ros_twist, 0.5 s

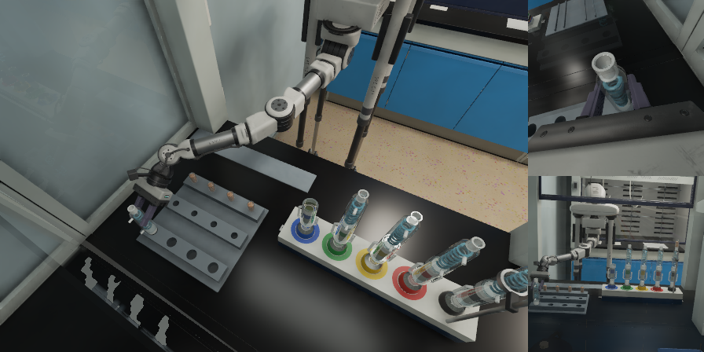R 1073 -279 134, 84 -6 -53, -7 -100 0, 37. Base. Camera 1169 265 862, -47 -32 -82, -51 86 -4

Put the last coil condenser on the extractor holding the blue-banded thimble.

twist: {linear: {x: 0.000, y: 0.000, z: 0.061}, angular: {x: 0.00, y: 0.00, z: 0.00}}
gripper: {position: 0.031}
cmd_vel: {linear: {x: 0.000, y: 0.000}, angular: {z: 0.000}}
